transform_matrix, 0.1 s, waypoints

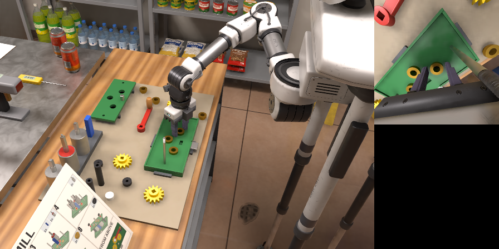R 575 -72 45, 0 0 -100, -51 -86 0, 42. Base. Camera 372 836 938, 14 -72 -68, -98 -22 3
matrix: 0.861 -0.508 -0.002 0.575 -0.508 -0.861 0.000 -0.072 -0.002 0.001 -1.000 0.045; gripper: 0.042
base: 0.000 0.000 0.000

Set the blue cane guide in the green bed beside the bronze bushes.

matrix: 0.868 -0.497 -0.004 0.580 -0.497 -0.868 -0.005 -0.072 -0.001 0.007 -1.000 0.089
